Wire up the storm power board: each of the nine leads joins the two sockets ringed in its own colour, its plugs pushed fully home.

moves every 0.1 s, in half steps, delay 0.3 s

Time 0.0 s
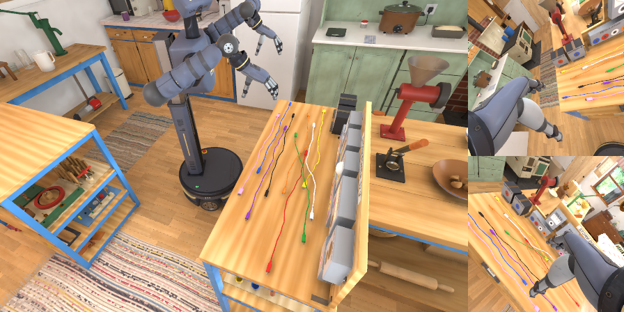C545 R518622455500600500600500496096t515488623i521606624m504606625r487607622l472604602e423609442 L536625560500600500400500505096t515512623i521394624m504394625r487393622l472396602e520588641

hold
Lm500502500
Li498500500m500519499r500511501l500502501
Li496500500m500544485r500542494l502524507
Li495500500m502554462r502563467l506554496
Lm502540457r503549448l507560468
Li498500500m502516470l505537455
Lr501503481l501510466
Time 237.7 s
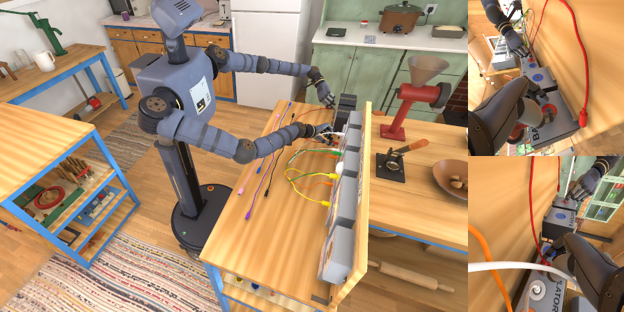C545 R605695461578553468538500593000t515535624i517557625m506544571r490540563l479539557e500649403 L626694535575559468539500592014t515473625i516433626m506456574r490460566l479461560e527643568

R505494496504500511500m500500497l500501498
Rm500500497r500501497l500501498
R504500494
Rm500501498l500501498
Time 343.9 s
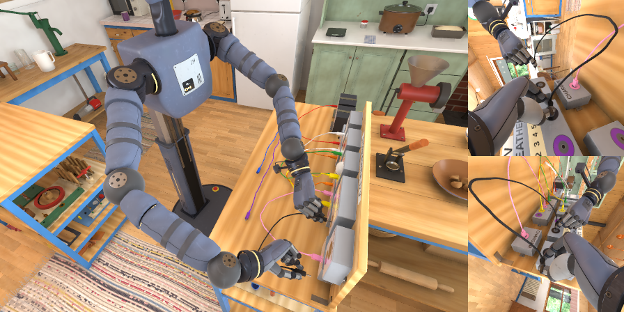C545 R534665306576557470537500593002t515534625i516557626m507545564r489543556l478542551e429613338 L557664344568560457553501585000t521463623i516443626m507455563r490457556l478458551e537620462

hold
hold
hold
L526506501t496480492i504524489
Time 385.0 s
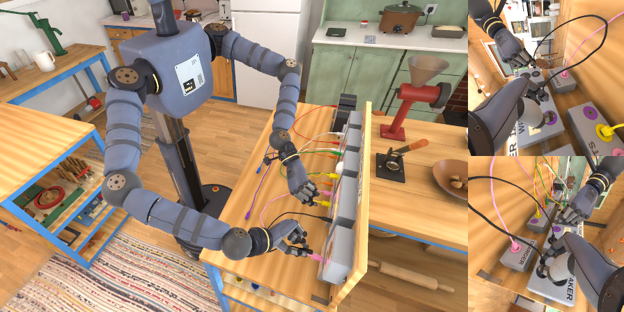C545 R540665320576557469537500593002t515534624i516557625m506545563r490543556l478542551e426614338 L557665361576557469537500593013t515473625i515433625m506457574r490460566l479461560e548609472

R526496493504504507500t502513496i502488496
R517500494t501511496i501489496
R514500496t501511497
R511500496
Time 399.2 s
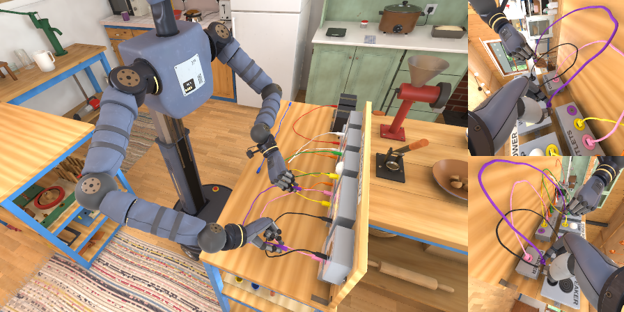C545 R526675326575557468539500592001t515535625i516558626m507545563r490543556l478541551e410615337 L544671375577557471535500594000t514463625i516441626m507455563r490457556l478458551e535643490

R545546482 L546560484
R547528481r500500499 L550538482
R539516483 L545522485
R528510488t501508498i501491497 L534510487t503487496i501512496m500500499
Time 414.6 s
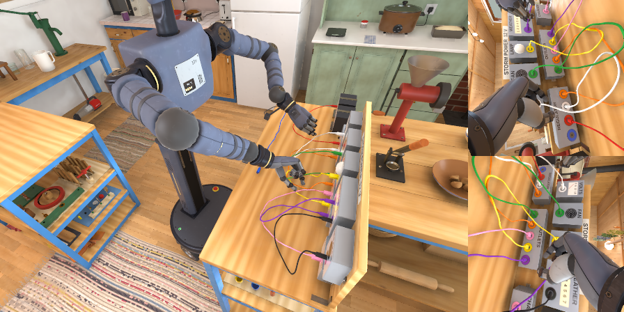C545 R547669380546566441582492557011t515528624i515566626m507543574r490540566l479539560e466581352 L577670455574567506485507599012t515472624i515434625m506457574r490460566l478461559e536622555

R491508517503518501500e508532509 L509504527
R497502507500506500500e502516503 L502502511500496500500
Re501504502
L499500498
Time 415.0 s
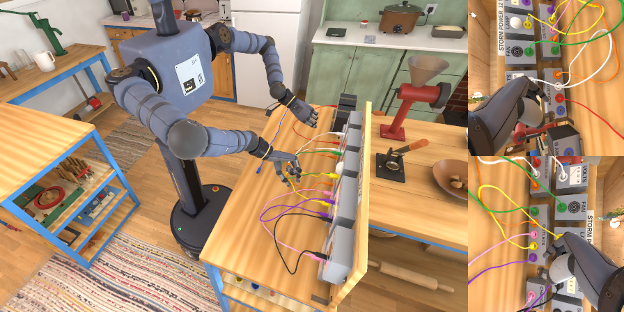C545 R544672387531570436593491535011t515528624i515566626m507543574r490540566l479539560e470592354 L580673470570570517469508595012t515472624i515434625m506457574r490460566l478461559e533616561

B499500501
B490500506
B475500516
B461499526
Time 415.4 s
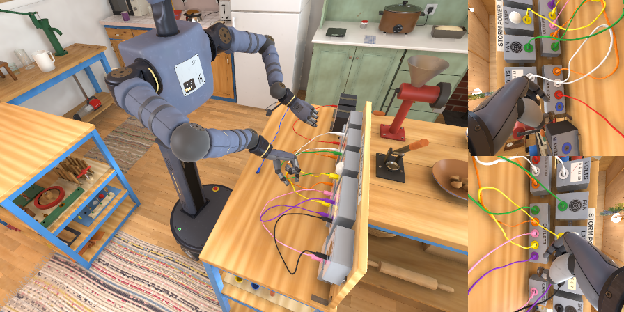C545 R543673387529570435594491533011t515528624i515566626m507543574r490540566l479539560e470594355 L581673471569570518467508594012t515472624i515434625m506457574r490460566l478461559e533616562

L488492511 B454499531
B454499529
B463499523
B480500513
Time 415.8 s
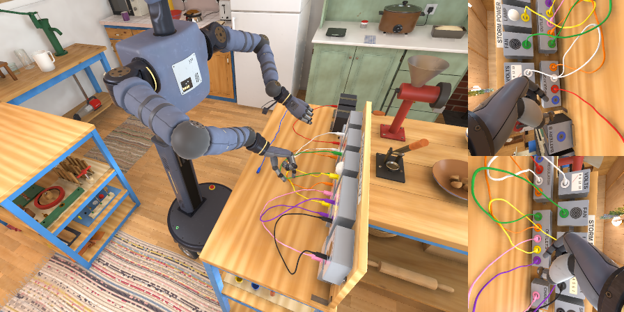C545 R541674396531571437593492536011t515528624i515566626m507543574r490540566l479539560e467594362 L574674481568570521463507593012t515472624i515434625m506457574r490460566l478461559e521616571

L512508488
L514508487
hold
hold
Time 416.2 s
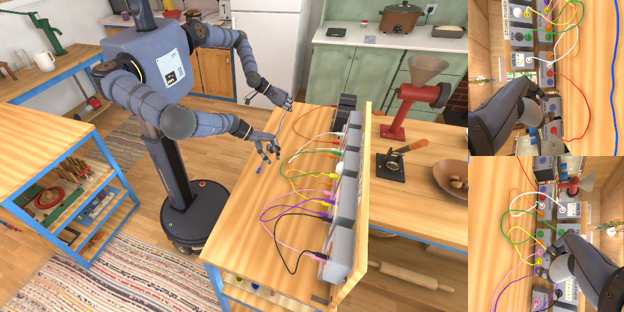C545 R529671415537570438590491543011t515528624i515566626m507543574r490540566l479539560e462594373 L557672502567569525457509590012t515472624i515434625m506457574r490460566l478461559e501615586

hold
R495496503
hold
hold
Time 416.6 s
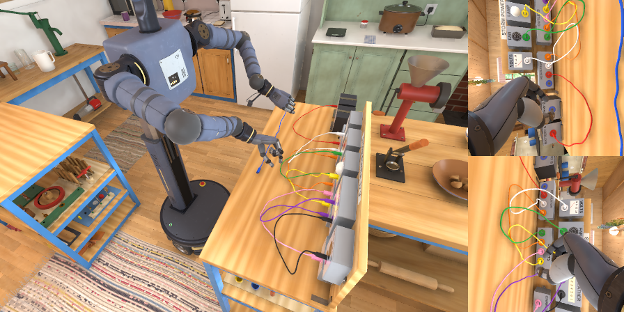C545 R532673412536571439590491543011t515528624i515566626m507543574r490540566l479539560e462594372 L560673499567570526457508590012t515472624i515434625m506457574r490460566l478461559e502616585

hold
R497498503500502500500 L498500505500498500500
R490502516503514501500 L503500530498492501500
R486506526505526502500 L511504557497484503500
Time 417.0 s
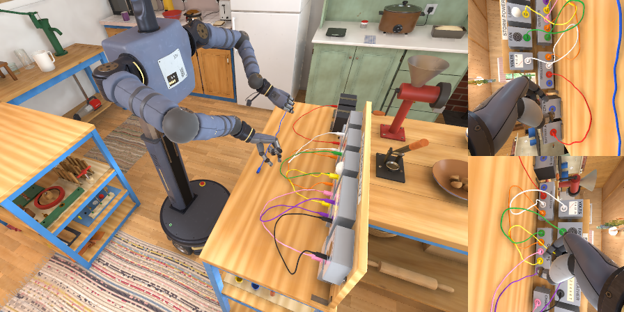C545 R531673412536570439590491543011t515528624i515566626m507543574r490540566l479539560e461594372 L559673500567570526457508590012t515472624i515434625m506457574r490460566l478461559e501616585

R484510532507530501500e516544530 L519508579496476506500
R485510534507532501500e512554530 L523510593496472506500
R482510533506534504500e514550535 L523510597496470506500
R480508529506532504500e516540539 L521510598495468509500
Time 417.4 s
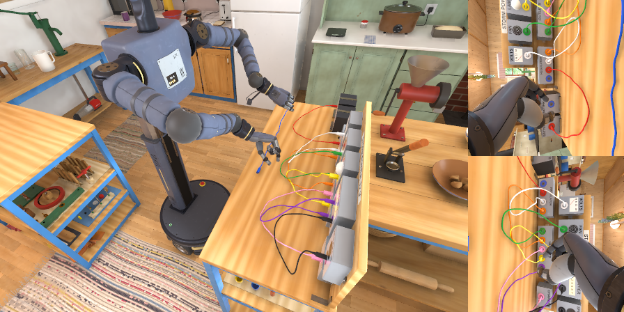C545 R529674415529572437594491533011t515528624i515566626m507543574r490540566l479539560e463596375 L560673506564571529452508587012t515472624i515434625m506457574r490460566l478461559e500613587

R481508531505532502500e517532541 L521508598495468509500
R483510530507532501500e518528544 L524508599496470506500
R483512530507532501500 L524510599496470506500
R483514530506532504500 L523512597497470508500
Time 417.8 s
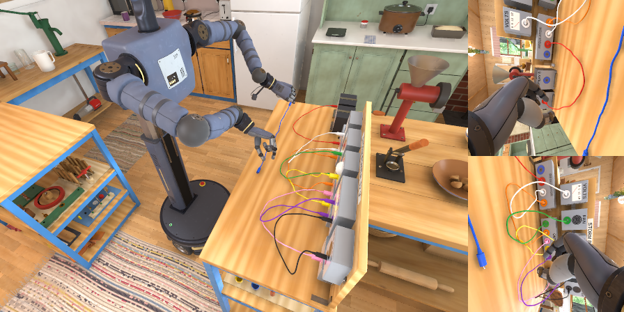C545 R525676422512576436599492510011t515528624i515566626m507543574r490540566l479539560e466606382 L564676527553575539433508574012t515472624i515434625m506457574r490460566l478461559e497603593

R485520529506532504500 L520516592497470508500
R486528526507532501500 L519522579496474506500
R489538518505528502500e494548536 L513536558497478503500
R492544512505522502500e486556531 L507548534497484503500
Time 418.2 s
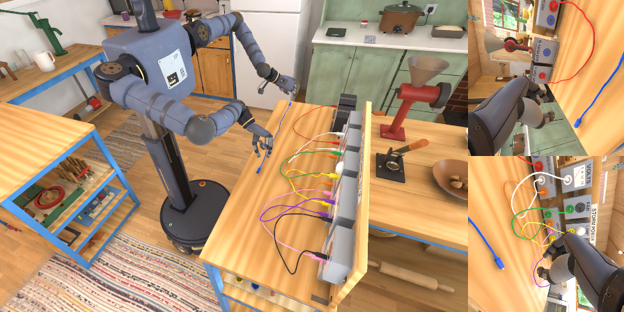C545 R520678429496579439599494485011t515528624i515566626m507543574r490540566l479539560e469613391 L569678549539579547418506557012t515472624i515434625m506457574r490460566l478461559e494595596

R496542506503514501500e480554523 L504546514499490503500
R498532501502506499500e481542516 L501536502501494502500
R499518498500502500500e487524506 L499520498
R499506498
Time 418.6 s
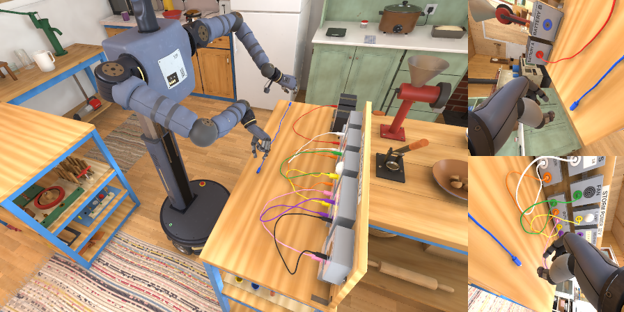C545 R517686433482582445593497464011t515528624i515566626m507543574r490540566l479539560e468623399 L571686562527582551409504542012t515472624i515434625m506457574r490460566l478461559e495596595

hold
hold
hold
R500500500e487520501
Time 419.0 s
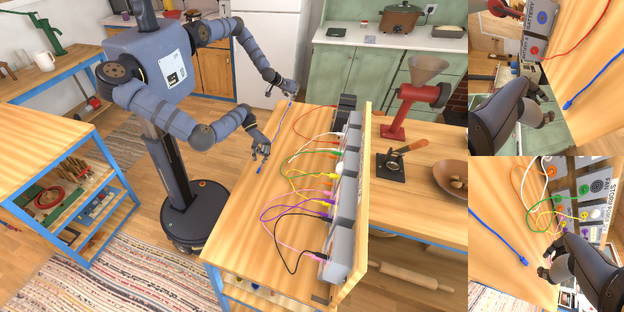C545 R517691433480582446592497461011t515528624i515566626m507543574r490540566l479539560e466629401 L572691563525582552408503540012t515472624i515434625m506457574r490460566l478461559e495601594

Re471544504
Re464552508
Re464550512
Re465546514
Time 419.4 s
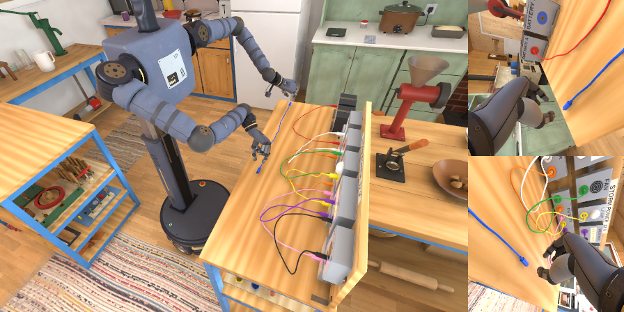C545 R517691434480582446592497462011t515528624i515566626m507543574r490540566l479539560e465631401 L572691562525582552408503540012t515472624i515434625m506457574r490460566l478461559e495600594

hold
hold
hold
L500502500
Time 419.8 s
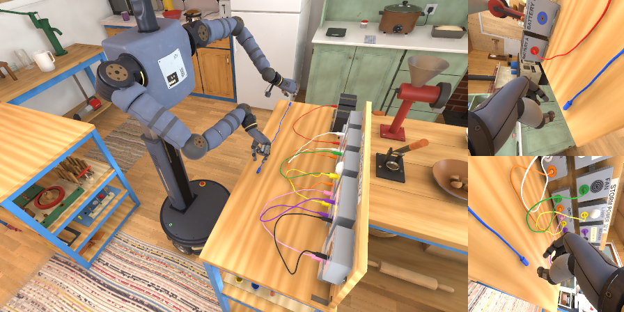C545 R517691433480582446592497461011t515528624i515566626m507543574r490540566l479539560e457641404 L572691562525582552408503540012t515472624i515434625m506457574r490460566l478461559e495600594

R500502500e494500505 Le501498497
Re492492506 Le502494495
Re493482508 Le504492494
Re493476508 Le503492492
Re493474510 Le500492491
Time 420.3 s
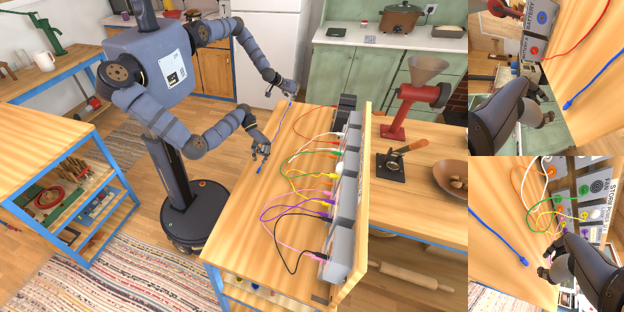C545 R517691433480582446592497461011t515528624i515566626m507543574r490540566l479539560e456642405 L572691563525582552408503540012t515472624i515434625m506457574r490460566l478461559e495600594

R500500500e493474508 L498500501e500492491
Re494478507 Le501494493
R498498501e495484504 Le502494495
Re496492502 L499500498
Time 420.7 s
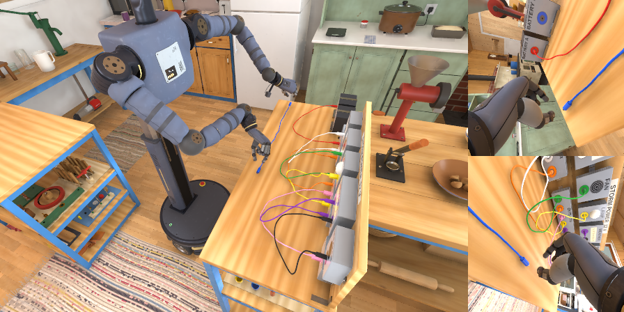C545 R517691433480582446592497462011t515528624i515566626m507543574r490540566l479539560e455638407 L572691563525582552408503540012t515472624i515434625m506457574r490460566l478461559e496599593

hold
hold
hold
R498500496 L501498497
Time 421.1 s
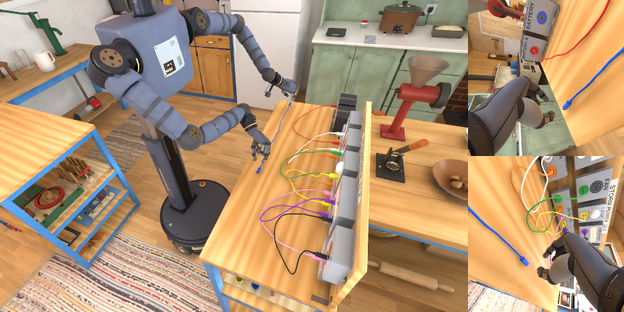C545 R517691434480582446592497462011t515528624i515566626m507543574r490540566l479539560e454634408 L572691563525582552408503540012t515472624i515434625m506457574r490460566l478461559e496597591

R497500495 L502498495 B500500503
R497500495500502500500 L503498492 B500500507
R497500493 L504498489500502500500 B500500511
R496500491500502500500 L507500486 B500500514
R494498487500504500500 L509500481500504500500 B500500516
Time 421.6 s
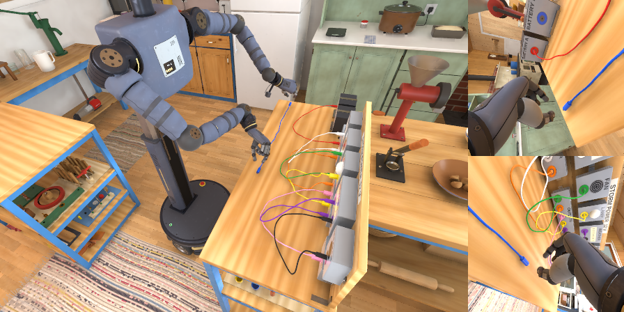C545 R517691433480582446592497462011t515528624i515566626m507543574r490540566l479539560e454634408 L572691562525582552408503540012t515472624i515434625m506457574r490460566l478461559e496598591

R493498483500506500500 L511500476500506500500 B500500519
R489500479500506500500 L515500468500506500500 B500500520
R488500475500506500500 L518500463500506500500 B500500522
R487500471500508500500 L520498458500508500500 B500500522
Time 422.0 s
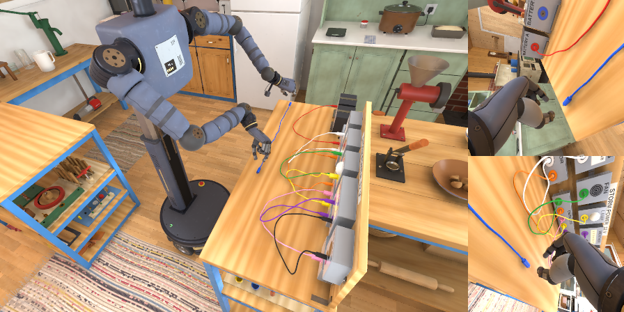C545 R518691435481582445593497463011t515528624i515566626m507543574r490540566l479539560e456634408 L570691565524582552408503538012t515472624i515434625m506457574r490460566l478461559e493599593

R487500471500508500500 L520498456500508500500 B500500523
R487500468500508500500 L523500454500508500500 B500500522
R488500468500508500500 L523500453499508498500 B500500521
R486500469500508500500e492498475 L522500454499508498500 B500500519
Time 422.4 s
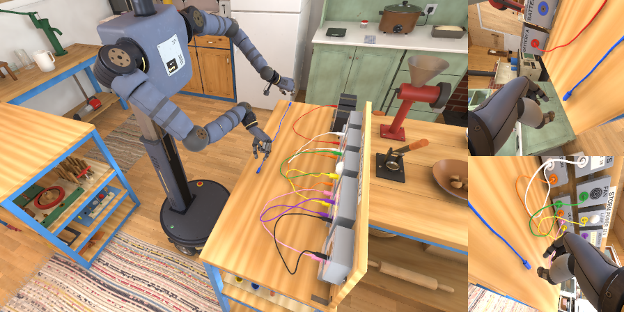C545 R519691437482582445593497465011t515528624i515566626m507543574r490540566l479539560e459635407 L569691568523582553407503537012t515472624i515434625m506457574r490460566l478461559e488603596

R487500468500508500500e493496477 L521500457500508500500 B500500517
R488498470500508500500 L520500459500508500500 B500500514
R490500476500508500500 L519498462500506500500 B499500512
R491500480500506500500 L515498468500506500500 B499500509
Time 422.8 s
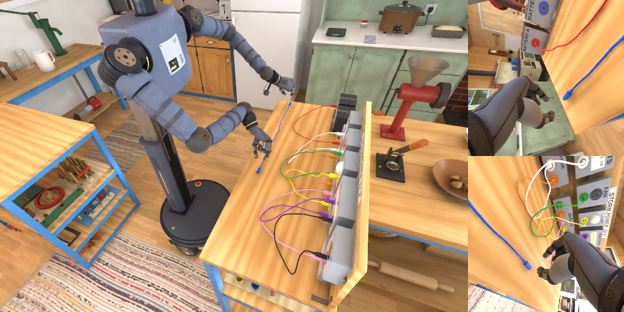C545 R519691438482582445594497465011t515528624i515566626m507543574r490540566l479539560e462635405 L569691568523582552407503536012t515472624i515434625m506457574r490460566l478461559e483608597

R492498483500504500500 L510500475 B500500505
R492500485 L510500481500504500500
R495502487500504500500 L508500482500504500500
R498500490 L505500487
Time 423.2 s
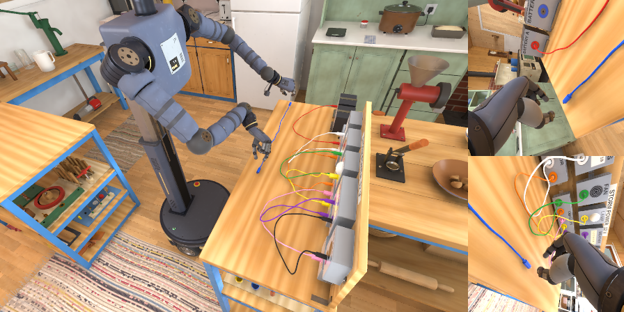C545 R518691436482582446593497463011t515528624i515566626m507543574r490540566l479539560e463635404 L570691566524582552407503538012t515472624i515434625m506457574r490460566l478461559e482611595

L502498491
R498498498 L502498498
hold
hold
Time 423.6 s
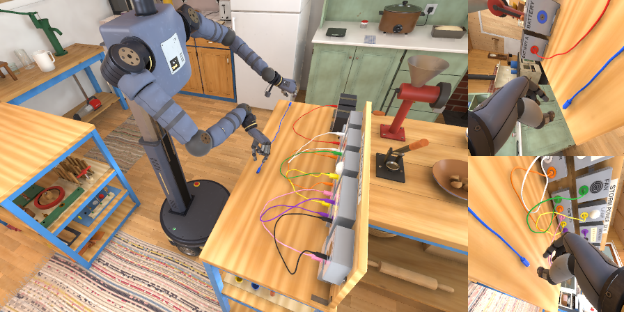C545 R517691434480582446592497461011t515528624i515566626m507543574r490540566l479539560e462636402 L571691563525582552408503539012t515472624i515434625m506457574r490460566l478461559e483613594

R502520502487500505500 L500520498513500495500
R503538503474502512500 L499538496528498487500
R502546508466502514500 L497548495534498486500
R504544507468502513500 L497546497532498487500
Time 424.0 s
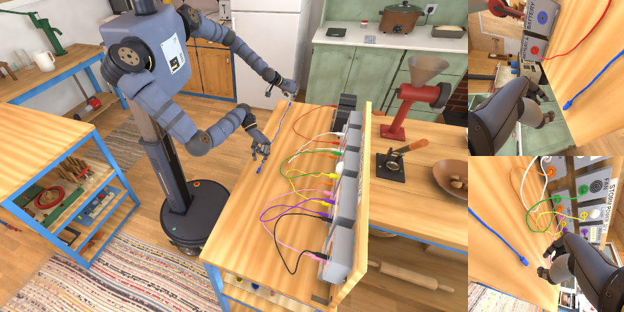C545 R517691434480582446592497461011t515528624i515566626m507543574r490540566l479539560e462636401 L572691562525582552408503539012t515472624i515434625m506457574r490460566l478461559e484613594

R503542505474502510500 L499542496526498488500
R500538502479500507500 L499538494521498491500
R500530500489500505500 L497530497513500495500
R500522500496500501500 L498524498
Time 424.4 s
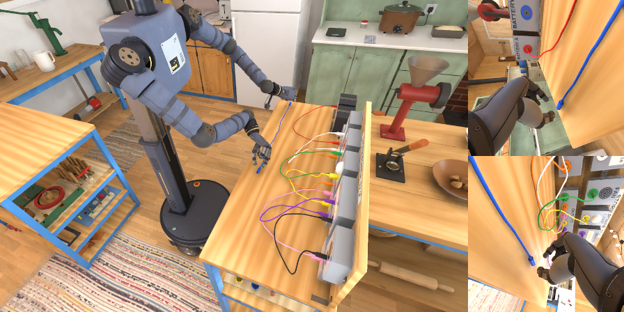C545 R517699434472566430592497461011t515528624i515566626m507543574r490540566l479539560e465637416 L572699562531566568408503539012t515472624i515434625m506457574r490460566l478461559e484623585

R500512500 L498512500
L500504498500500500500
R500502498
R500502498 Lt503500500
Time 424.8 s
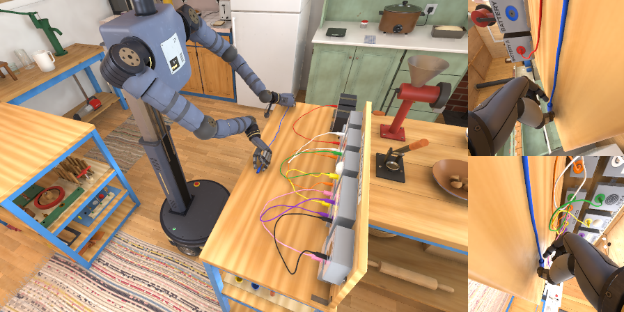C545 R518705434469557424592497460011t515528624i515566626m507543574r490540566l479539560e465638427 L572706562533557575408503539012t514472624i515434625m506457574r490460566l478461559e484629578

Rt502503501i500495500 Lt502496500i500503500
R500500498t501504501i500494500 Li500504500
Rt502505500i501493500 L500500500t502495500
Rt502507500i501493500 Lt502495500i501505500
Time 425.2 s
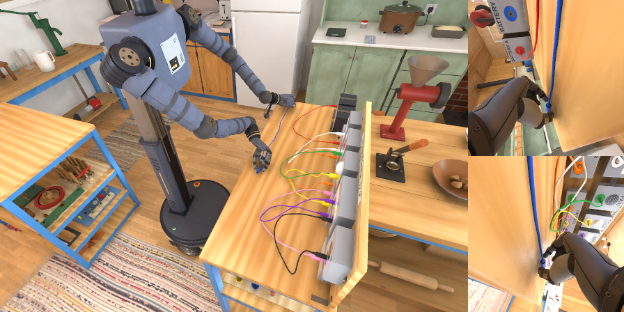C545 R518706434470558424592496461010t513529624i515566626m507543574r490540566l479539560e464638427 L571706562533557575408503539012t513472624i515434625m506457574r490460566l478461559e484630578

Rt502507500i501493500 Li501505500
Rt501502499i501493499 Lt502496500i501505500
Rt502507497i502491496l500500499 Lt501496500i500506500
Rt502514495i502485494m500500497r500500497l500500498 Lt501496500i501507500
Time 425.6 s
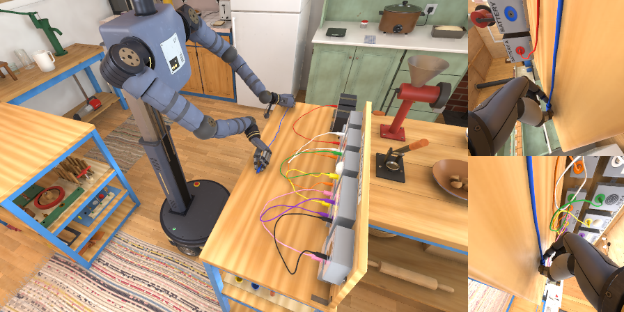C545 R517706434470558424592496461002t514533625i516559627m507543574r490540566l479539560e464638427 L571706562533557575408503539006t514467624i515437626m506457574r490460566l478461559e484630578

Rt502520493i503482492l501500497 Lt501499500i501503499
Rt502516495i503485494m500500497r500500497 Lt502493497i502509496m500500499r500500499l501500499
Rt503517494i503483493m500500497r500500497l501501497 Lt502486495i502515494m500500497r500500497l501500497
Rt503518494i503482493m500500497r500500497 Lt502482494i503518493
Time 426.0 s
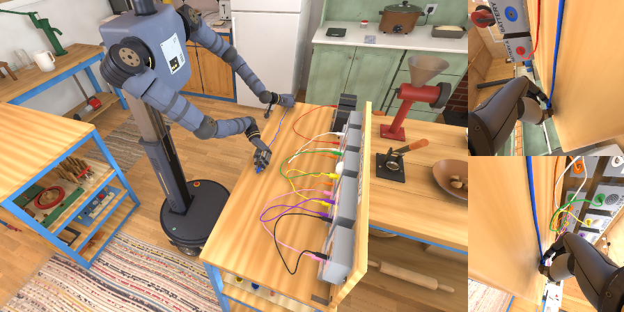C545 R517706434470558424592496461001t514534624i516557626m507543572r490540564l479539558e464638427 L572706562534557575408503539002t514465625i515440627m506457574r490460566l478461559e484630578

Rm500500497r500500497l500500498 Lm500500497r500500497l500500497
R500496500m500500497r500500497l500500498 L500498500t502484494m500500497r500500497
R500474502 L500474500m500500497l500500498
R502448502500496500500t502512496i502487495m500500497r500501498l500501498 L499446496500504500500t502487495i502515495m500500497r500500497l501499498
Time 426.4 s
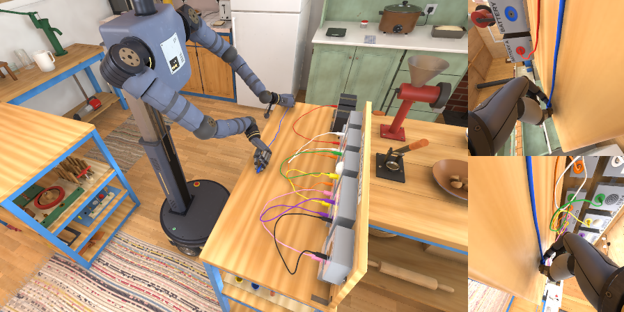C545 R517706434470558424592496461000t514535624i516557626m507543569r490540560l479540555e464638427 L572706562533557575408503539000t514464624i516441625m506456572r490460563l479460557e484630578

R509430510500488500500t502508498i502491497m500500497e519480457 L499426486500514500500t502492497i502509497m500500497l501499498e500456545
R514424517500480502500t502509498m500501498e518480461 L494420475500524500500t501493498i501507498m500500497r500499497l500499498e499448549
R520422524498472502500m500501498r499501499l500501499e511486469 L494420466502532500500t501492498i501508498m500500497l500500498e497446548
R523424528498468500500t501509497i501492497 L496426464502534500500t501490497i501510497m500500497r499499498l500499498
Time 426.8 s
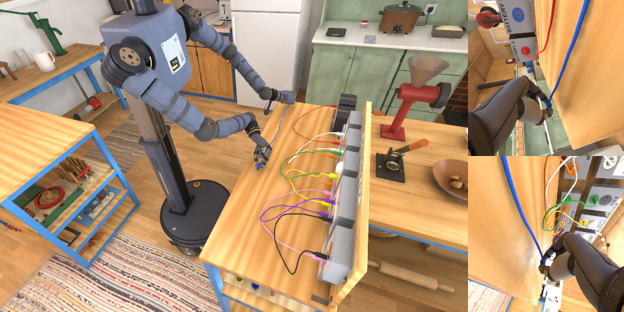C545 R518699434472558424593496463001t514534624i516557626m507544565r491540558l479540552e465637423 L572699561535558574409503541000t514464624i516442626m506456568r491460560l479460554e484627581

R523426530498468500500t501511497i501490497r499501499l500501499 L498430464500534500500t502488496i502512496r499499499l500499499
R525426527498468500500t501509497i501491497r500502499 L496430464500536500500t502489497i502510497m500499498
R525428527500468500500 L496430464500536500500t501491497i501508497r500498499
R523428528500468500500r500501500 L498428466500534500500
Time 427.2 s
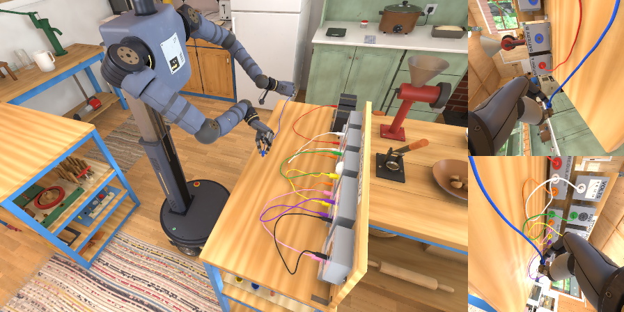C545 R523682440488558419599497483002t514534625i516557626m507545563r490541557l478541551e469633415 L571682554552557564421503561001t514465624i516442626m506456564r490459557l479459551e483616592

R523426528498468502500m500500501e528460477 L498428466500534502500t501492498i501507497
R525426527498468502500e530454477 L498428466500536502500
R524428525500468500500 L496430466500536500500i502509498
R524428525500468500500 L498430466500534500500t501490497i502510497
